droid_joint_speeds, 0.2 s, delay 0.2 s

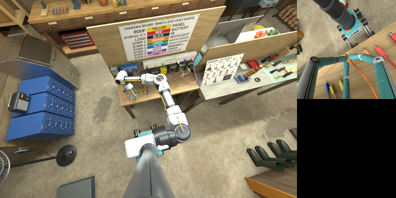R joints 85 5 -100 74 111 -101 43, 472 26 49, -49 -22 -84, 75 39 -54, 5, tips 0 -4 196, 10 6 198, -10 5 198. Torso joints 428. Base. Camera 41 -15 1048, 36 -9 -93, -24 -97 0

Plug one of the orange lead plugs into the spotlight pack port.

[0.33, 0.74, 0.12, 1.16, -0.38, 0.13, -1.02, 0.92, 0.000, -0.005, 0.006, 0.000, 0.005, 0.000, 0.000, 0.000, 0.000, -0.007, 0.000, 0.000, 0.00]
